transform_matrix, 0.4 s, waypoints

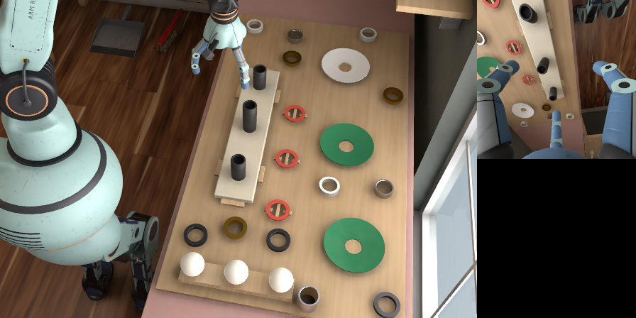R 213 -367 273, 1 0 -100, 64 77 0, 126, tips 0 -72 147, 61 35 147, -61 35 147. Base. Camera -686 -619 1187, 57 14 -81, 23 -97 -1
matrix: -0.770 0.638 0.005 0.213 0.638 0.770 0.000 -0.367 -0.004 0.004 -1.000 0.273; gripper: 0.126; thumb: 0.000 -0.072 0.147; index: 0.061 0.035 0.147; middle: -0.061 0.035 0.147
base: 0.000 0.000 0.000

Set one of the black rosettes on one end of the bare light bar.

matrix: -0.592 0.806 -0.003 0.099 0.806 0.592 -0.001 -0.403 0.001 -0.003 -1.000 0.256; gripper: 0.120; thumb: 0.000 -0.070 0.147
base: 0.000 0.000 0.001
